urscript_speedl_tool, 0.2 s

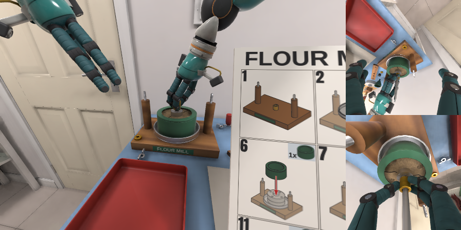R 19 115 354, -31 91 26, -62 1 -78, 15, tips 0 -15 145, 12 17 145, -12 18 147. L -154 29 262, 34 91 25, -59 0 81, 126, tips 0 83 140, 12 -83 142, -12 -83 142. Base. Head -14 24. Camera 1066, 0 41 91, 100 0 0

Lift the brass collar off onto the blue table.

speedl(in_tool([-0.042, -0.002, -0.097, 0.00, 0.00, 0.00]), a=5) # right
rq_move(254) # right
set_thumb([0.000, -0.007, 0.003]) # right
set_index([0.000, 0.007, 0.002]) # right
set_middle([0.000, 0.000, 0.000]) # right
speedl(in_tool([0.000, 0.000, 0.000, 0.00, 0.00, 0.00]), a=5) # left
rq_move(0) # left
set_thumb([0.000, 0.000, 0.000]) # left
set_index([0.000, 0.000, 0.000]) # left
set_middle([0.000, 0.000, 0.000]) # left
set_base([0.000, 0.000, 0.00])
set_head([0.00, 0.00])
